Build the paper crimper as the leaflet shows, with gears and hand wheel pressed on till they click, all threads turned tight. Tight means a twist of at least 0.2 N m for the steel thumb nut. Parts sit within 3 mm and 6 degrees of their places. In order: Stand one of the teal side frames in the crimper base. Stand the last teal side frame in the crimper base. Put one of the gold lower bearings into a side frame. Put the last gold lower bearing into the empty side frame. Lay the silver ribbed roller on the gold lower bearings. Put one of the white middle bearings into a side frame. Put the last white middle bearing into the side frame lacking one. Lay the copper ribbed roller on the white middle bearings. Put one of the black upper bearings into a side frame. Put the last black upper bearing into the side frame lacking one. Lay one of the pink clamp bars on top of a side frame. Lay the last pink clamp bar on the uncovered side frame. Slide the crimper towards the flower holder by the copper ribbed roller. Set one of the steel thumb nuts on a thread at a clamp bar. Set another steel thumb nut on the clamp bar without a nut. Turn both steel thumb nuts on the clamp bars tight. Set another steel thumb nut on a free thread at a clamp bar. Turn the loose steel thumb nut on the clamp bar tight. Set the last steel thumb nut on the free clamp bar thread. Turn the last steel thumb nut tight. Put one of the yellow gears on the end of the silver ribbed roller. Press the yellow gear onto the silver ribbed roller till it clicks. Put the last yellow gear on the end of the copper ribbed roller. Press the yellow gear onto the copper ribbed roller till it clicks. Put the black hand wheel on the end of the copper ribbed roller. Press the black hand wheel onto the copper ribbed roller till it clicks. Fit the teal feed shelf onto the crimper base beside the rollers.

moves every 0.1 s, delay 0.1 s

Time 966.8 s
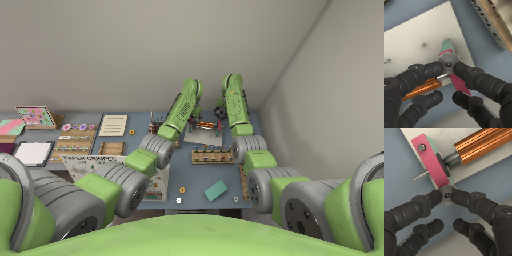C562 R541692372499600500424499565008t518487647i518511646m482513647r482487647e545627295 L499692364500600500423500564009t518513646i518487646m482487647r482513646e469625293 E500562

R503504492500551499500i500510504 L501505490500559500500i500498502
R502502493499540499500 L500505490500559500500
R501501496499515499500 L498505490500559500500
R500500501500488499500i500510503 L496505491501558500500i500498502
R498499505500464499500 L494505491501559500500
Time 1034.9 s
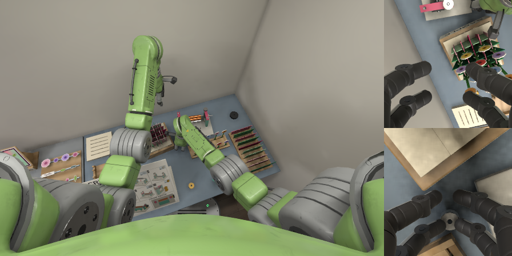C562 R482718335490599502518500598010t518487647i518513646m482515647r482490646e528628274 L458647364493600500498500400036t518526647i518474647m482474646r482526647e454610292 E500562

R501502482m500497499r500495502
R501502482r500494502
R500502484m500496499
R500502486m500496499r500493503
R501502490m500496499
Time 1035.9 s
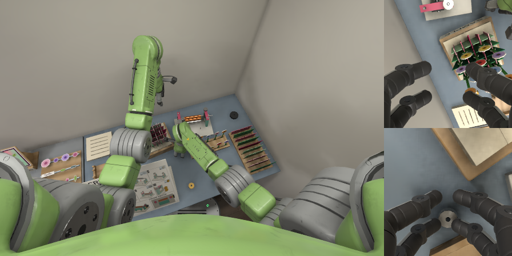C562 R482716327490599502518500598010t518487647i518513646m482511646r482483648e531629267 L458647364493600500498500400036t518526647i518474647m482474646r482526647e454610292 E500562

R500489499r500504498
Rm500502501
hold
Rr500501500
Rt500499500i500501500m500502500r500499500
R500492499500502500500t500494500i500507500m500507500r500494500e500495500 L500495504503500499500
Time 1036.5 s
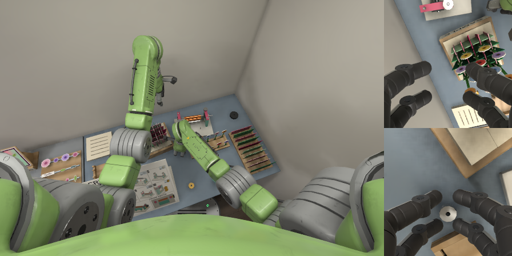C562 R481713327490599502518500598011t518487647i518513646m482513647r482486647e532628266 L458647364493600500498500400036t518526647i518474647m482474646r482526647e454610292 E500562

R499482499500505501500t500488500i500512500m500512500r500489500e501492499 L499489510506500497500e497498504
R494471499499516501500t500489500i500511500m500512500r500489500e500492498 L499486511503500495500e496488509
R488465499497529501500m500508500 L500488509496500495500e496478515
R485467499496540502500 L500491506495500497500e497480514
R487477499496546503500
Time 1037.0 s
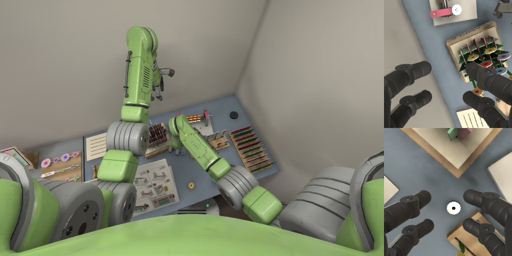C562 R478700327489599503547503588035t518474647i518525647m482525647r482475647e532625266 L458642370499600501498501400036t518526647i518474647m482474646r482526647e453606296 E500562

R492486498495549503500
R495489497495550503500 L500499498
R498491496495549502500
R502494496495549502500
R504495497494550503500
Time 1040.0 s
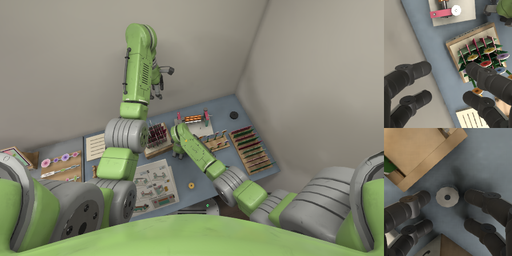C562 R482721328494600502466500406035t518474647i518526646m482526647r482474647e530635268 L458641370500600500498500400036t518526647i518474647m482474646r482526647e453603297 E500562

hold
Rt500502500i500499500m500498500r500501500
Rt500505500i500495500m500494500r500505500
hold
Rt500506500m500494500r500505500
Rt500506500i500495500m500494500r500505500
Rt500506500m500494500r500505500
Rt500506500i500495500m500494500r500505500
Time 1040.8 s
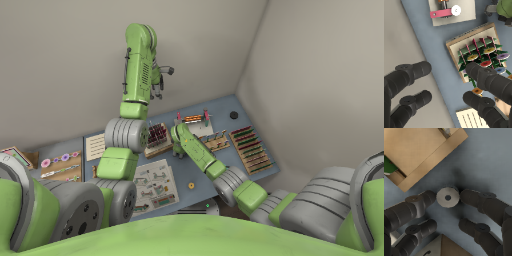C562 R482721328494600502466500406024t518481647i518520646m482519647r482480647e530635267 L458641370500600500498500400036t518526647i518474647m482474646r482526647e453603297 E500562

Rt500501500i500501500m500494500r500505500
Ri500500499m500494500r500505500
Rt500500499m500494500r500505500
Ri500499500m500494500r500505500
Ri500500501m500494499r500505500
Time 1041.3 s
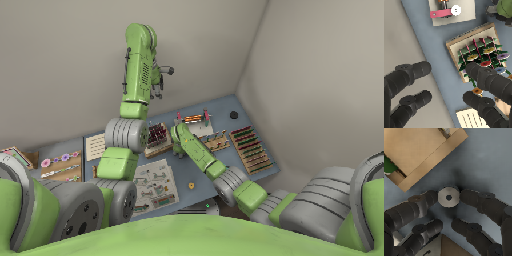C562 R482721328494600502466500406022t518482647i518520646m482509647r482488647e530635267 L458641370500600500498500400036t518526647i518474647m482474646r482526647e453603297 E500562

Rr500505500
Ri500501500r500505500
Rt500502499i500497499m500497499r500503499
Rt500506498i500491497m500492496r500508496
Rt500510496i500486495m500486493r500513493
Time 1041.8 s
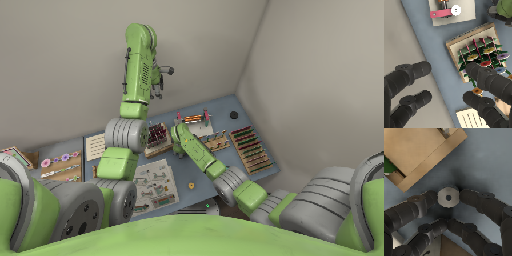C562 R482721328494600502466500406022t518482647i518520646m482506647r482492647e530635268 L458641370500600500498500400036t518526647i518474647m482474646r482526647e453603297 E500562

Rt500511497i500485495m500485493r500514493
Rt500510496
Rm500486493
hold
hold
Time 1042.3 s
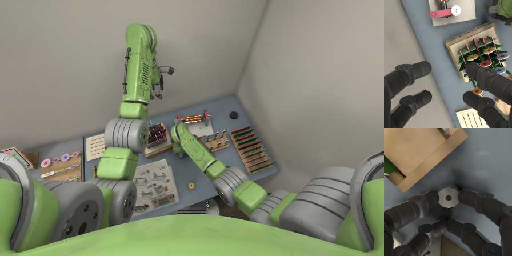C562 R482721328494600502466500406018t518484646i518518646m482504646r482493646e530635267 L458641370500600500498500400036t518526647i518474647m482474646r482526647e453603297 E500562

R500490499
R500479499
R499467501501501500500
R499459503e501489499
R496450511501501500500
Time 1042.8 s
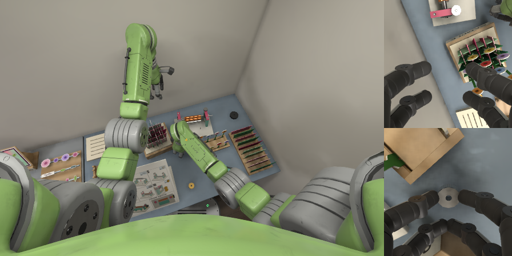C562 R482713328493600503466501406018t518484646i518518646m482504646r482493646e532634266 L458641370500600500498500400036t518526647i518474647m482474646r482526647e453603296 E500562

R494444521502501500500
R495443533503503500500
R502448541504506499500
R514457546504512499500
R526465547503519500500
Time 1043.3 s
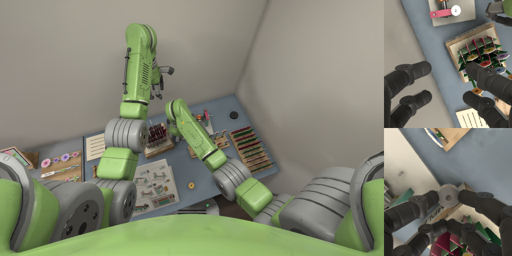C562 R480686341494599508461505408018t518484646i518518646m482504646r482493646e528626273 L458641370500600500498500400036t518526647i518474647m482474646r482526647e453603297 E500562

R538472546502525501500
R546477544501530502500
R550482541499534502500
R552483540498537502500
R552484539498540502500
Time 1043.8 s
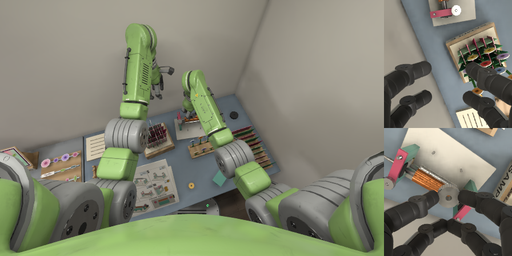C562 R500672366497599512423505437018t518484646i518518646m482504646r482493646e531619287 L458641370500600500498500400036t518526647i518474647m482474646r482526647e453603296 E500562

R551483538498541502500
R547482536498540501500
R542482533498537501500
R533484528499532501500
R525487522499526501500
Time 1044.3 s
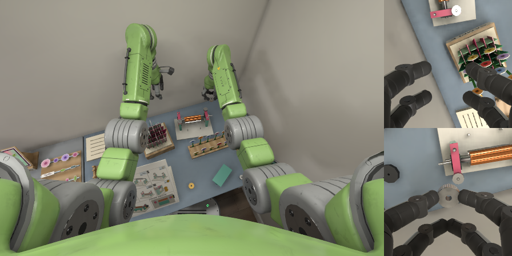C562 R525663386501600508400500504018t518484646i518518646m482504646r482493646e538609304 L458641369500600500498500400036t518526647i518474647m482474646r482526647e453603296 E500562

R517490514500519500500
R510493508501512500500
R504497503501506500500
R501498500
hold
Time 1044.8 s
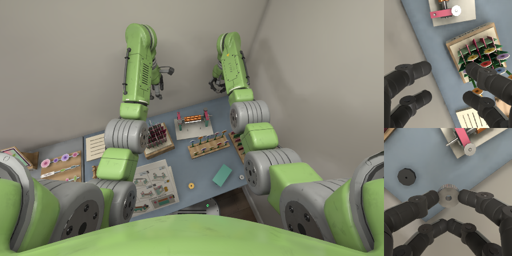C562 R534659394502600507406499535018t518484646i518518646m482504646r482493646e540603312 L458641369500600500498500400036t518526647i518474647m482474646r482526647e453603296 E500562

hold
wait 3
R499499497
hold
hold
hold
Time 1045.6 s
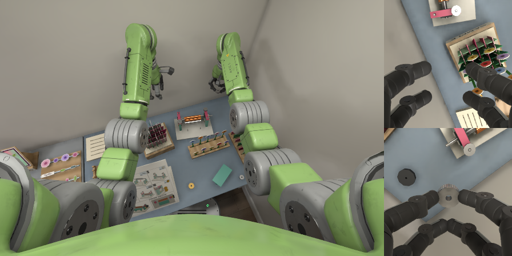C562 R533659393502600507406499534018t518484646i518518646m482504646r482493646e540603312 L458641369500600500498500400036t518526647i518474647m482474646r482526647e453603296 E500562

B500496500
B498486500
B496471500
L506498498500500500500 B495458500
B495451500
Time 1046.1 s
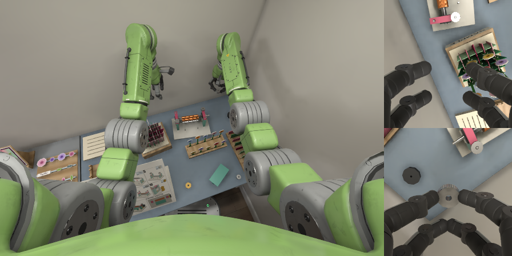C562 R536659393503600507406500535018t518484646i518518646m482504646r482493646e545603311 L460642369501600500498500400036t518526647i518474647m482474646r482526647e457603295 E500562

B494450499
L502499498 B495455499
B496466500
B498481500
hold
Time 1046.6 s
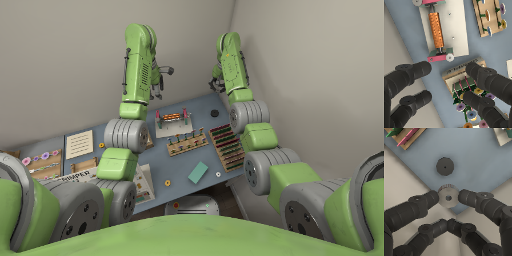C562 R531660393501600507406498534018t518484646i518518646m482504646r482493646e536603312 L456641369499600500498500400036t518526647i518474647m482474646r482526647e448603296 E500562

hold
hold
hold
R507499498
hold
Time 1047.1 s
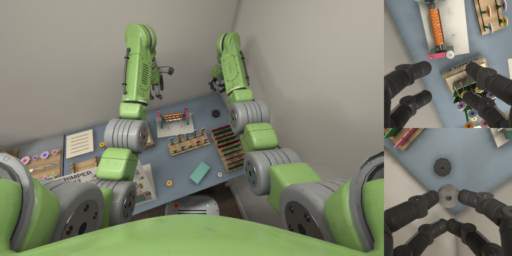C562 R534659393502600507406500534018t518484646i518518646m482504646r482493646e542603311 L458642369501600500498500400036t518526647i518474647m482474646r482526647e454603296 E500562

hold
hold
hold
hold
L504502494500506499500
